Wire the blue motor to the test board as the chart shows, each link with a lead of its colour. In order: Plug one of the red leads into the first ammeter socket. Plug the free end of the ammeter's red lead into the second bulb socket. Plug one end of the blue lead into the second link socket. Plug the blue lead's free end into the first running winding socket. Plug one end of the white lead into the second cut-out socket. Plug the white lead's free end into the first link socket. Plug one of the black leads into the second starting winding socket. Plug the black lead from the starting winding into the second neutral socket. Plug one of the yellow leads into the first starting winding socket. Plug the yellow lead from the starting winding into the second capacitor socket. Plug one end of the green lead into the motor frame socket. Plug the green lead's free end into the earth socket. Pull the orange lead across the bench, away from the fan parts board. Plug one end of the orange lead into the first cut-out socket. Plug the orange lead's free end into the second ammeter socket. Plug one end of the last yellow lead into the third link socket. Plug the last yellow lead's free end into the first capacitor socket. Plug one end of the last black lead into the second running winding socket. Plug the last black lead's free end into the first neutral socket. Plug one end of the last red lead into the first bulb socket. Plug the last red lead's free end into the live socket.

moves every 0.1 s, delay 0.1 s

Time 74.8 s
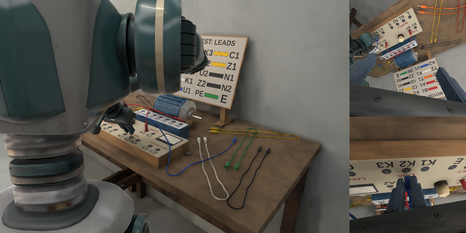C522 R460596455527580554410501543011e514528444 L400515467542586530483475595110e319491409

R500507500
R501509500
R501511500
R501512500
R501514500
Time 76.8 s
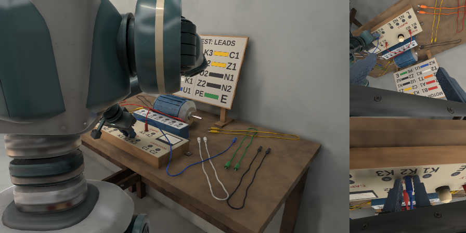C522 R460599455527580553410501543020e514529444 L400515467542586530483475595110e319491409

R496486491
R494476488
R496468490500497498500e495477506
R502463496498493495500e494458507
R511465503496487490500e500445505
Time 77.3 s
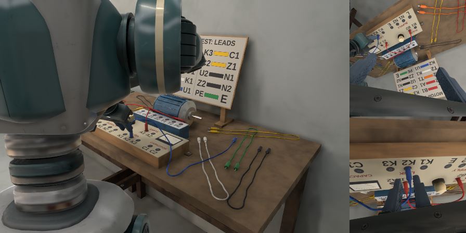C522 R458589450527580554409502542020e512524445 L400515467542586530483475595110e319491409

R521470509495481486500e513447499
R530476511494478483500
R536484510493478482500
R539489509493478482500
R541492507493478482500e538482482
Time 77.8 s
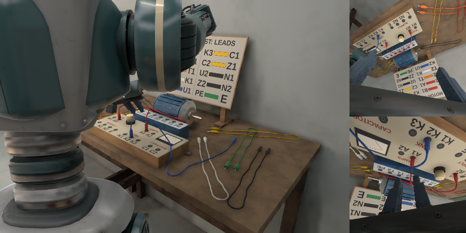C522 R471574454528578556405529508020e520500444 L400515467542586530483475595110e319490409

R541495506493478482500e537484480
R542498505493477482500e535483477
R541498505493477482500e536489475
R541499504493478481500e542503472
R542499504493479481500e547513466
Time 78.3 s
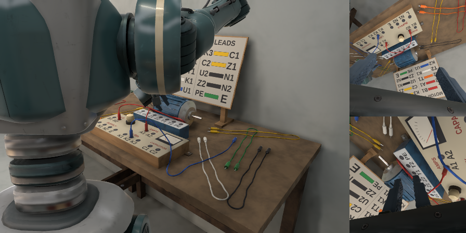C522 R493572458529576559425556465020e541491433 L400515467542586530483475595110e319491409

R542500503493479481500e547519460
R542499503493478480500e544518455
R541498502492478480500e537519452
R541499500492479480500e533522448
R541499500493479480500e528523445
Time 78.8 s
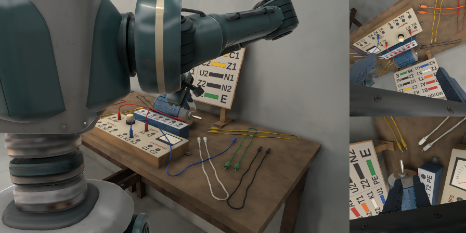C522 R516571460531573561469569434020e565500410 L400515467542586530483475595110e319491409

R540498499493479480500e522523444
R541499498492479480500e517519445
R540502497492479480500e510514448
R539505497492479479500e506510455
R536512498491480479500
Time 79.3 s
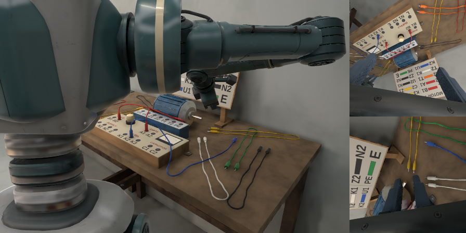C522 R537571460533570564522560423020e576510381 L400515467542586530483474595110e319491409

R532520499491480480500
R526528500492480480500
R519533501492480479500
R513536502491481479500
R509536503491481479500e498503520
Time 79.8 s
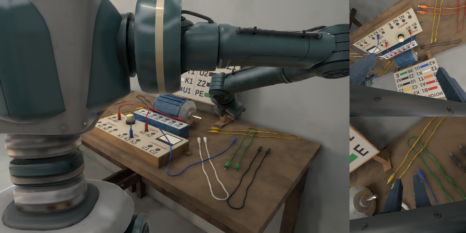C522 R554585460535566566572527435020e577513373 L400515467542586530483475595110e319491409

R505533503493483482500e498507520
R502528502494487486500e497508518
R501521501496492491500
R501514501
R500507501
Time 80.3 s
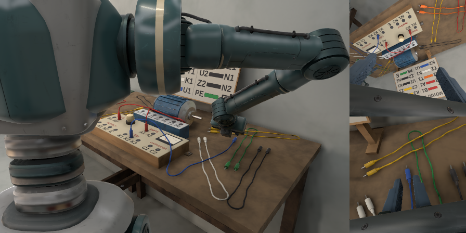C522 R556600461536564568589500453020e576516381 L400515467542586530483474595110e319491409

R500503500
hold
hold
hold
R504500509
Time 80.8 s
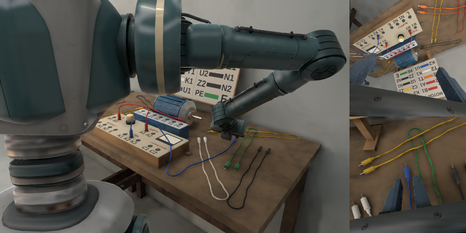C522 R556602461536564568589500454020e576517383 L400515467542586530483475595110e319491409

R509502517
R511509521
R510516519
R506518512
R502515504
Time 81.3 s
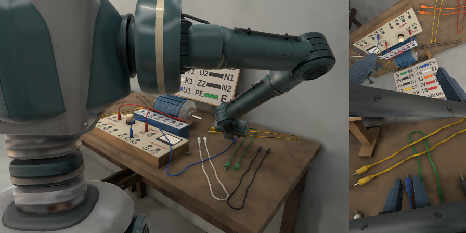C522 R560607470536564568589500454020e574518389 L400515467542586530483475595110e319491409

R500512500
R500508499
R500505499
hold
hold
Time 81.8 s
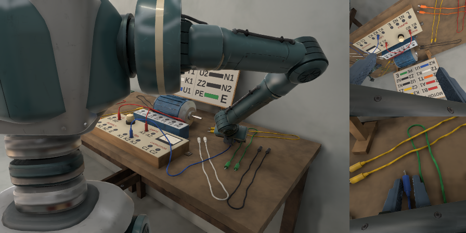C522 R561611470536564568589500454020e573521392 L400515467542586530483475595110e319491409

R500501500499500500480
hold
hold
hold
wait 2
R501492500
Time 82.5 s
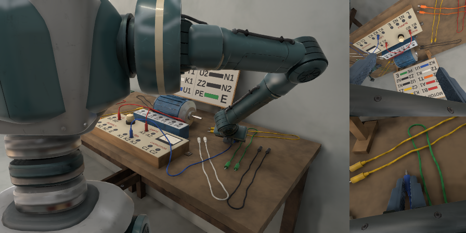C522 R560611470535565568589500454011e573521393 L400515467542586530483475595110e319491409

R501482500500501500500
R499467501503503505500
R498456501505507510500
R496450501506512517500
R494448503508515522500
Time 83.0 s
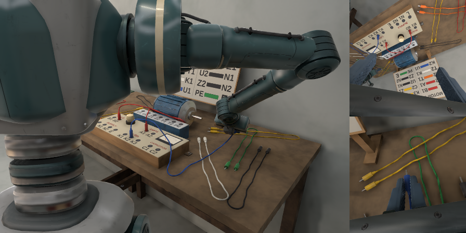C522 R560598470535565568586508449011e576516384 L400515467542586530483475595110e319491409

R491449505509517523500
R487450506508518524500
R482454508507518524500
R475457512507517524500
R468465516507518523500
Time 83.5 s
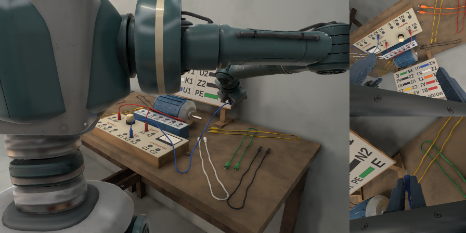C522 R553569473526569567549550429011e577512375 L400515467542586530483475595110e319491409

R461473519506518524500
R456485521505518524500
R454494522505518524500e490494544
R452499522505519524500e486496548
R452501522504519524500e483497546
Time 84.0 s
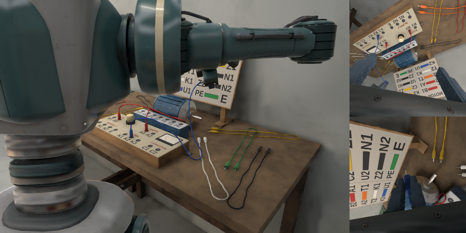C522 R533559482518572567502568426011e574510392 L400515467542586530483474595110e319491409

R451503522504519524500
R451501523504519524500
R451501523503519524500
R451501523502520524500
R450502522501520523500
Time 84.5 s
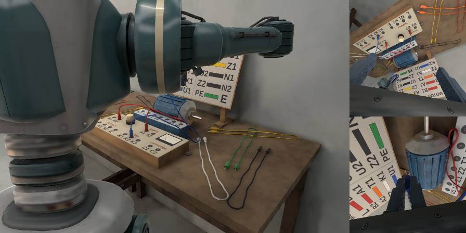C522 R506560494510574566448561440011e562511416 L400515467542586530483475595110e319491409

R450503522501520523500
R451506522501520524500e466512530
R453512522501520524500e464514527
R457521522500520523500
R462531520500519522500
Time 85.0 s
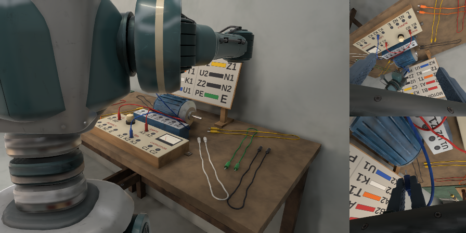C522 R479563506502577564409529469011e543518434 L400515467542586530483474595110e319491409

R470538516500516518500
R479543512500511513500
R489540508500506507500
R496533505e491515499
R499523503e495508499
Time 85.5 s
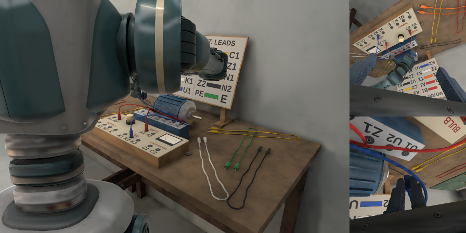C522 R464583514497578563400501494011e529533438 L400515467542586530483475595110e319491409

R500514501e498505499
R500507500
R500502500
hold
hold
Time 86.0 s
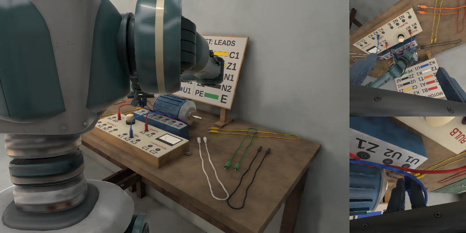C522 R464590514497577563400501494011e527536438 L400515467542586530483475595110e319491409

R500502500
R500504500500500501500
R500505500
R500504500
R500505500
R500506500
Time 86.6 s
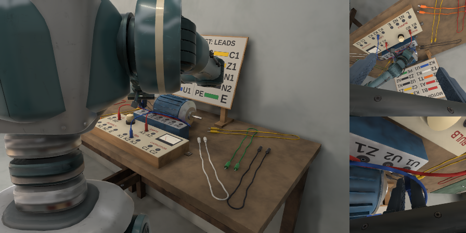C522 R464592514496577563400500493011e527537438 L400515467542586530483475595110e319491409

R500504500
hold
hold
R500505500
R500509500
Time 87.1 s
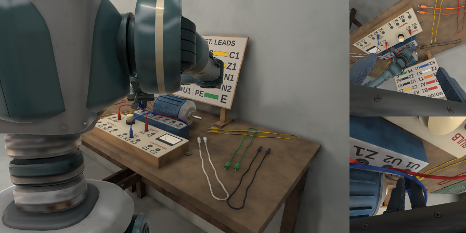C522 R464593515496577564400500493011e527537438 L400515467542586530483474595110e319491409

R500512500
R500512500
R501514500
R501516500
hold
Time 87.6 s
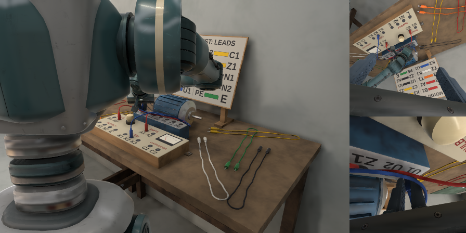C522 R464596515496576565400500493011e526539437 L400515467542586530483474595110e319491409

hold
R500509499
R500505499
R500502499
R500501499
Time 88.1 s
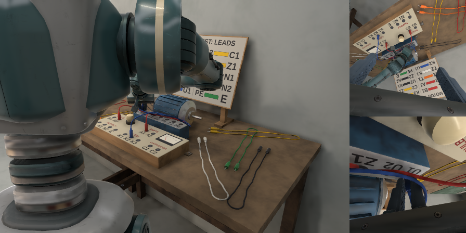C522 R464596515496576564400500493011e526539437 L400515467542586530483475595110e319491409

hold
hold
R500500499499500500510
R500500499499500500509
R500500500
hold
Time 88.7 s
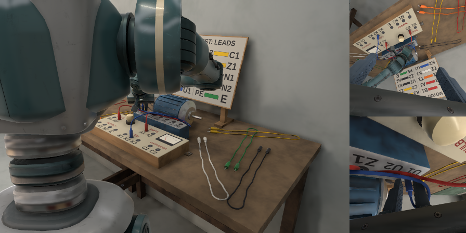C522 R464596514496577563400500493020e526539437 L400515467542586530483475595110e319491409

R500498499
R500494495
R501487490e508492500
R501479484e512489499
R500473482500497497500e513486499
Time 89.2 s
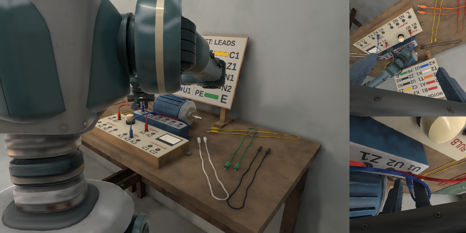C522 R464592511496577563400500494020e528537437 L400515467542586530483475595110e319491409

R500468484501492493500e512483500
R504467486501486489500e514478500
R512471486501481484500e519474497
R521479484502478480500
R526487481502477479500
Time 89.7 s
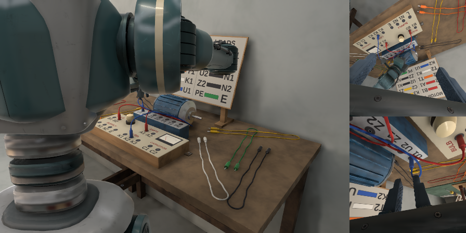C522 R469575502497576565409524467020e539524435 L400515467542586530483475595110e319491409

R528493479501477479500
R529495478501477479500
R529497478501477479500
R529498478501477479500
R529499478501477479500
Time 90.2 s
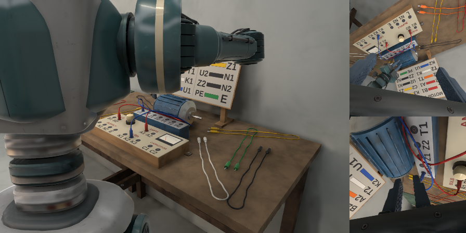C522 R484572491498576565442552437020e551518427 L400515467542586530483475595110e319491409

R529499478501477479500
R528499478501477478500e521487474
R528499478501477478500e521487472
R527499478501477478500e521491469
R527499477501478479500e520495466
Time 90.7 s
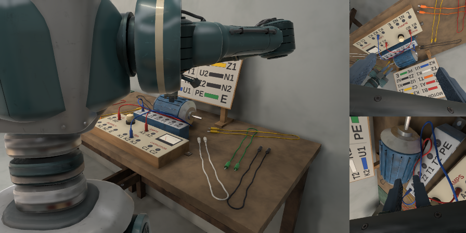C522 R499572480499574567498567426020e564511413 L400515467542586530483475595110e319491409

R528501478501478478500e517495464 Le500498499
R528503478501477478500
R526507479501477478500
R525511480501478478500
R523517481500478478500
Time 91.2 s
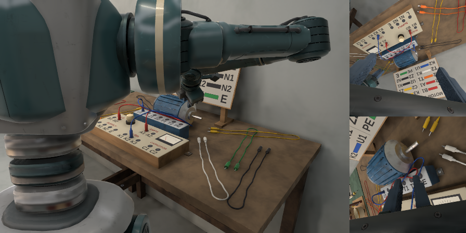C522 R514573468499573568553558439020e574510393 L400515467542586530483475595110e319490409

R521522484500478477500
R517526487501478477500
R513530490501478478500
R510533494500478478500e499508499
R506534497500478477500
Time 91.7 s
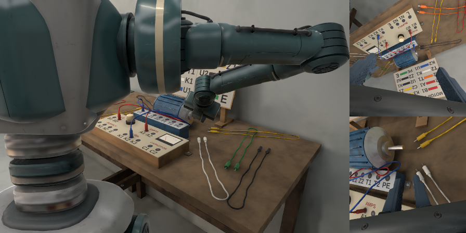C522 R523587460501572570592528471020e576513381 L400515467542586530483475595110e319490409

R503531498500480480500
R501525500500485485500
R501519500500491491500e496509510
R500513501500496496500e498508505
R500507500e499504503
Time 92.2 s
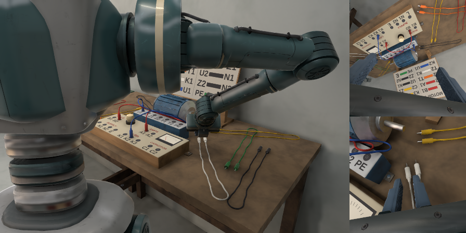C522 R525601460501571570600500499020e575518387 L400515467542586530483475595110e319490409

hold
hold
hold
hold
R500501510500501500500
R500503519
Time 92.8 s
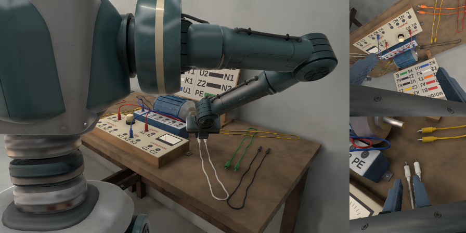C522 R525602460501571570600500499020e575519387 L400515467542586530483475595110e319490409

R500510522500501500500
R500517520500501500500
R500518512500501500500
R500515504
R500512500
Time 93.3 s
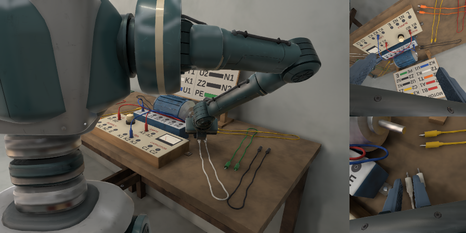C522 R525608469502571570600500497020e571522397 L400515467542586530483475595110e319490409

R501510499
R500505500
hold
hold
R500502499500500500480
